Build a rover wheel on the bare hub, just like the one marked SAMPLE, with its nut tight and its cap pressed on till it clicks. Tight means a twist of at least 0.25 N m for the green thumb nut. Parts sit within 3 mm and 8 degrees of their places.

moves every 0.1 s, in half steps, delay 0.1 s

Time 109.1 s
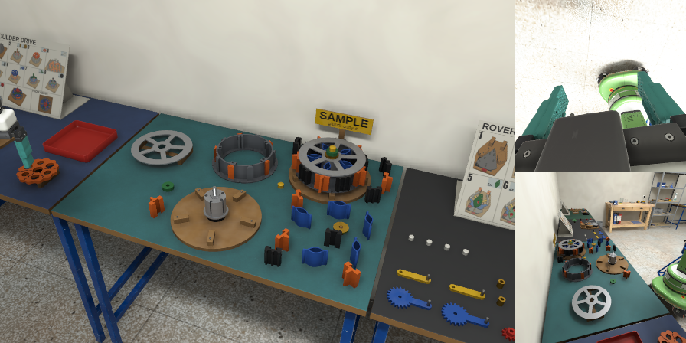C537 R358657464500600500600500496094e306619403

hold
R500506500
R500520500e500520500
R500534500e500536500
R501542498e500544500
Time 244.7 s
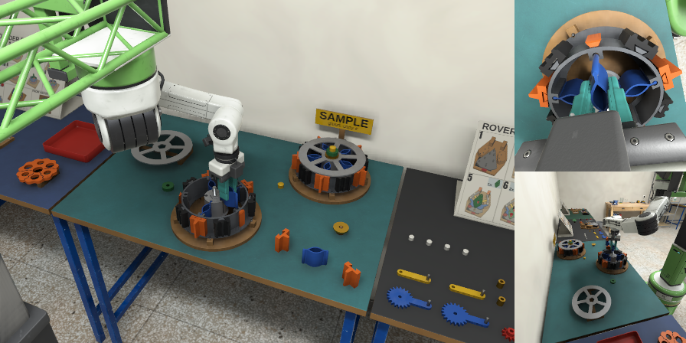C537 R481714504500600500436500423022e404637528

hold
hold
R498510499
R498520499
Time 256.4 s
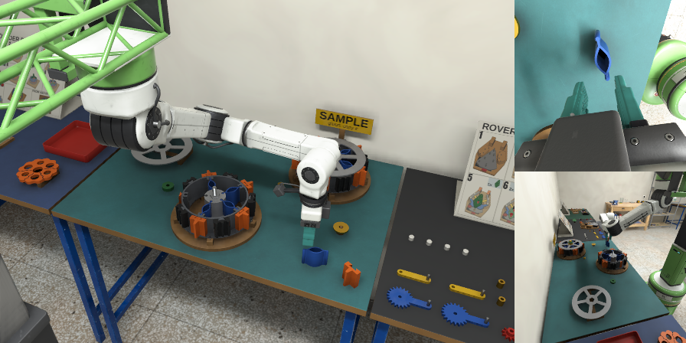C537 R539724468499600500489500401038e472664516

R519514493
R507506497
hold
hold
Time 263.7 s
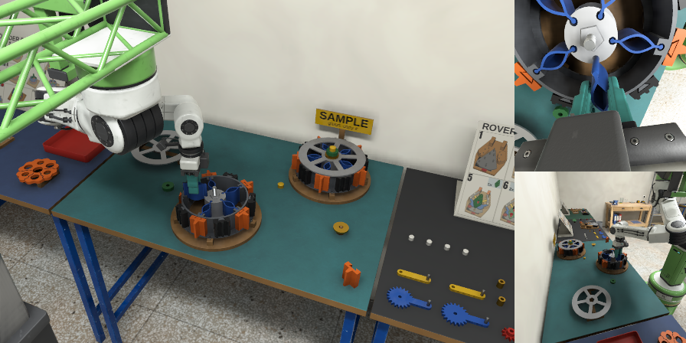C537 R456719514500600499492499400022e375644507

R500542500
R500538500e504514498
R500528500
R500518500
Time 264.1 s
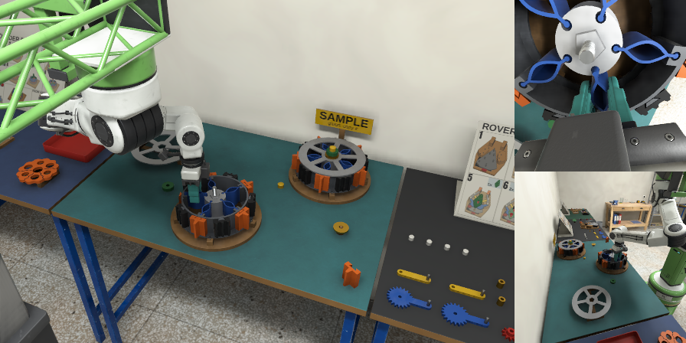C537 R456727514500600499492499400022e376647506

R500510500
hold
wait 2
R500500500501500498510
hold
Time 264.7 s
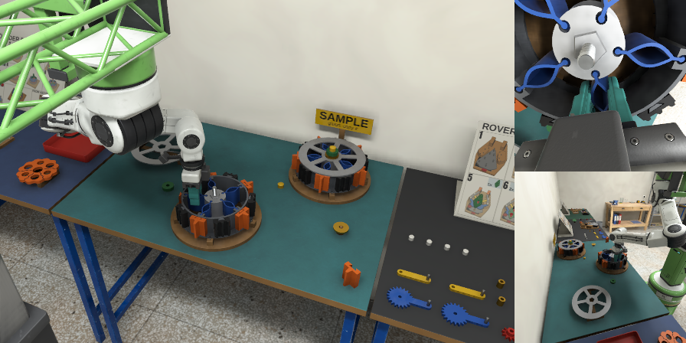C537 R456728514500600499492499400022e376648506

hold
hold
hold
hold
R500484500
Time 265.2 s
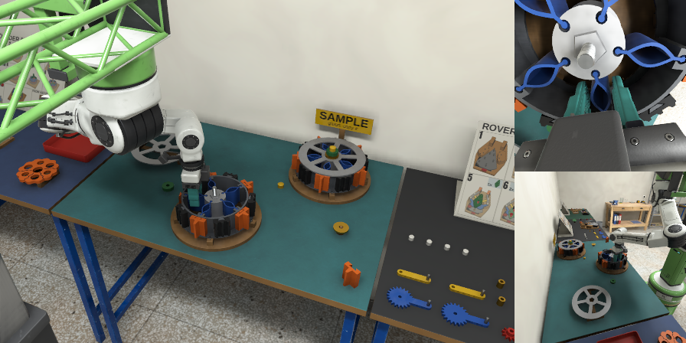C537 R456728514500600500492500400032e376648505

R501464498
R501440498
R504424498
R519432489499496502500
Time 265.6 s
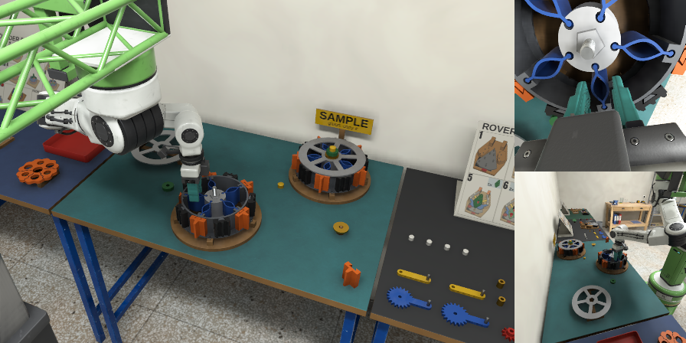C537 R456719514500600500492500400032e375642507

R540452476499492502527
R567476460500488500500
R586492449500484500500
R601500442500480500500
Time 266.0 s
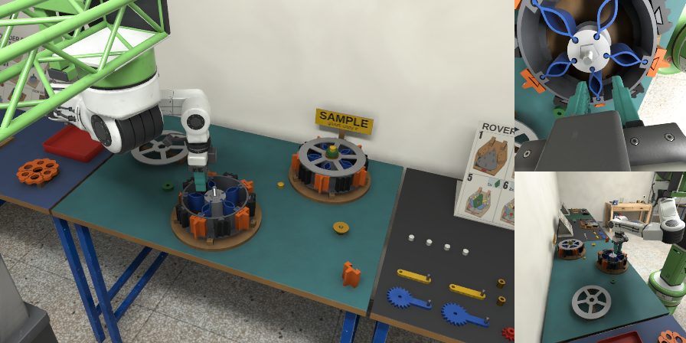C537 R466710508500600500499500400038e387646515

R606500438500478500500
R610500436500480500500e634552541
R608500435500480500500e642548529
R607500436500478500500e643532523
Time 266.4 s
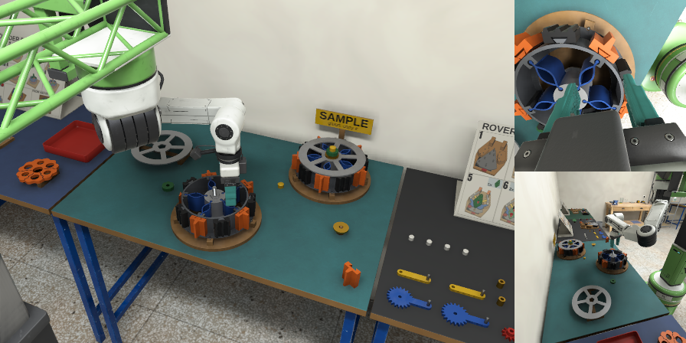C537 R486710497500600500512500401059e407655522

R607500436501478498500e647510521
R610500436501480498500e646510508
R610500436500480500500e643514491
R607498436498480499500e638494488
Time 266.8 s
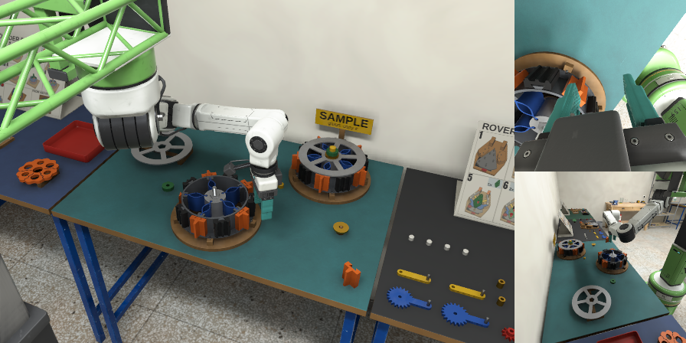C537 R512710481500600500529500404059e446661525

R607498436499480497500e633486480
R609500438501478498500e624498465
R609508438501478498500e617508450
R609524438499480497500e606512441
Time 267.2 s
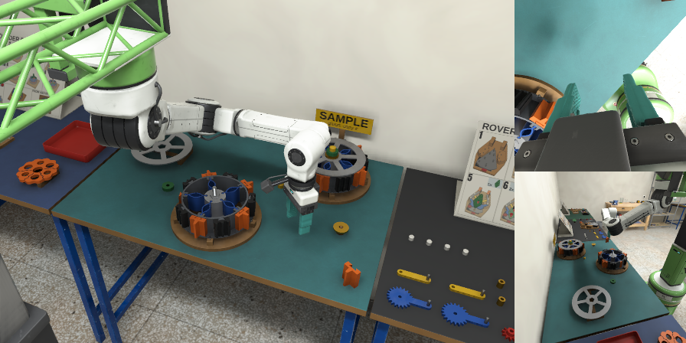C537 R534710468499600500544501410059e474660518

R607540439499480497500e596514434
R600556444501480498500e583516433
R585564451501484498500e567516434
R561552466499490497500
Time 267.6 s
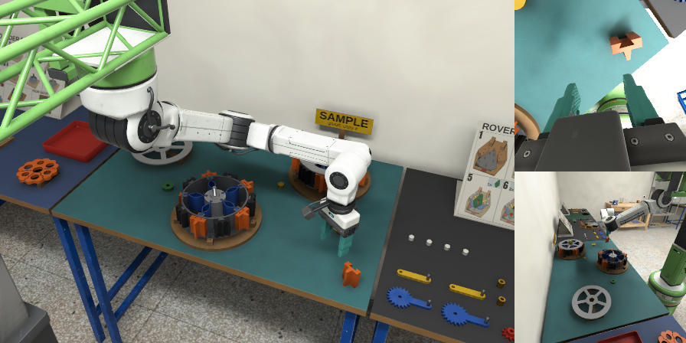C537 R556720454499600500556501417059e492663503

R538532482499494497500
R519516496499496497500
hold
hold
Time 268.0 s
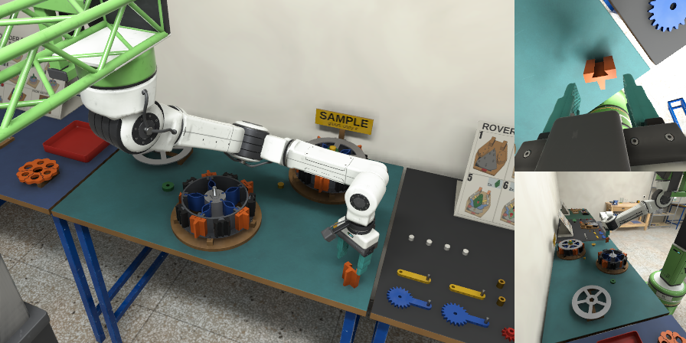C537 R563726451500600500560500420059e496664499

hold
R498508499
R498518499
R498534499
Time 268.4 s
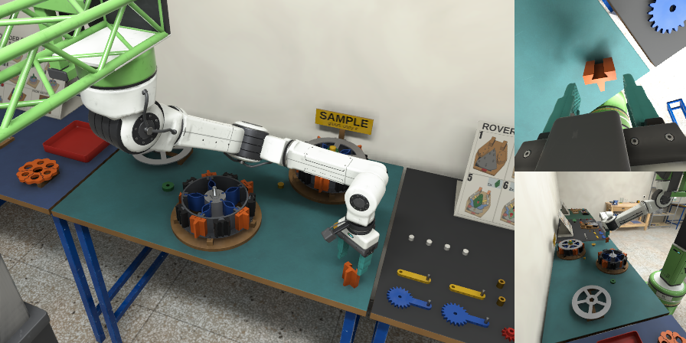C537 R563727451500600500560500420059e495665498

R500542500
R500538500
R500526500500500500474
R500514500
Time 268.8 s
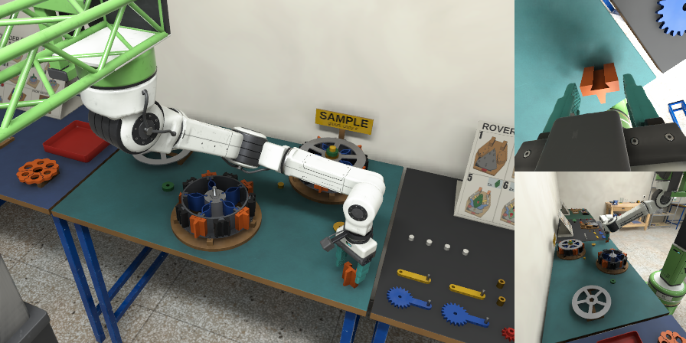C537 R563735451500600500560500420059e494668496

hold
hold
hold
hold
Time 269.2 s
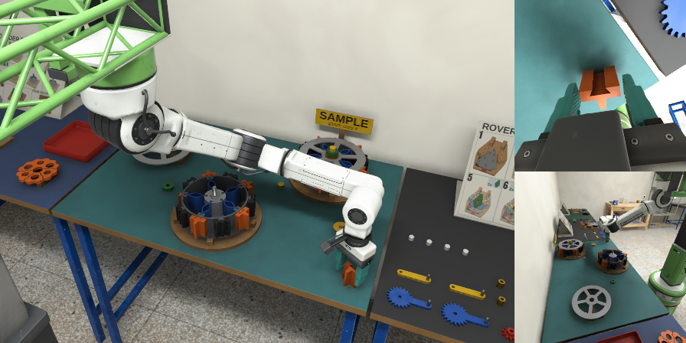C537 R563736451500600500560500420048e494668496

hold
hold
hold
R497482501
R492460504500502500500e500482519
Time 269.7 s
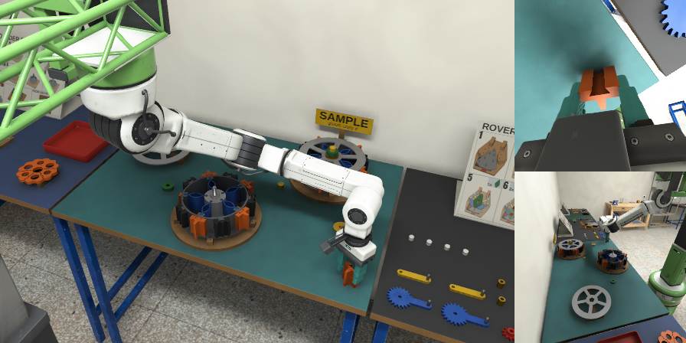C537 R562736451500600500560500420045e494668497

R473432516500504500500e486474539
R449410526500508500500e468470556
R419400542500514500500e442472570
R397404554499518502500e419472578
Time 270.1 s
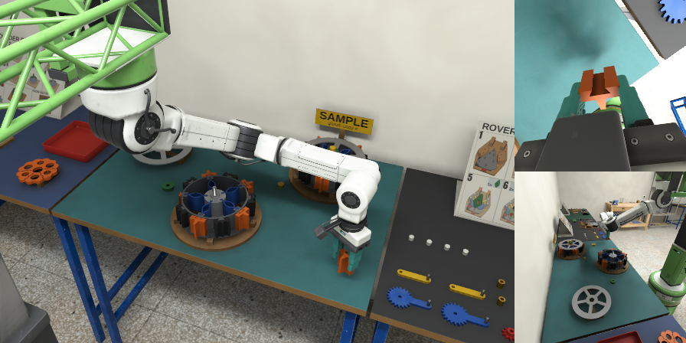C537 R555721455501600500556499417045e487662508

R383430561501520503500e404478573
R380460562501520503500e390486564
R379482564501520503500e380490555
R377494563501520503500e368490547
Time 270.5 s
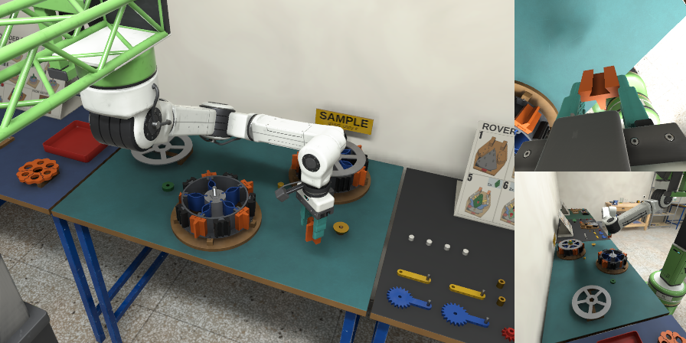C537 R531708468501600500544500410045e464659522

R377498563499520502500e360484537
R380500562499520502500e353478527
R379500564499520502500e346470515
R379500564501520503500e344460504
